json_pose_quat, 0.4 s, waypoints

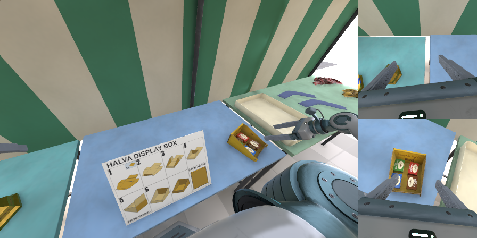R 284 -714 162, 63 10 -77, 22 -97 6, 114. L 584 403 313, 64 7 -76, 11 -99 0, 128. Base. Head -27 42. Camera 126 -39 668, 66 -34 -67, -46 -89 0
{"right": {"position": [0.284, -0.714, 0.162], "rotation": [0.011, -0.934, -0.113, -0.339], "gripper": 0.114}, "left": {"position": [0.584, 0.403, 0.313], "rotation": [0.020, -0.938, -0.049, -0.343], "gripper": 0.128}, "base": [0.000, 0.000, 0.000], "head": [-0.479, 0.730]}

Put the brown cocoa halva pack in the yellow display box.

{"right": {"position": [0.289, -0.740, 0.227], "rotation": [0.015, -0.933, -0.114, -0.342], "gripper": 0.128}, "left": {"position": [0.585, 0.403, 0.313], "rotation": [0.019, -0.938, -0.049, -0.343]}}
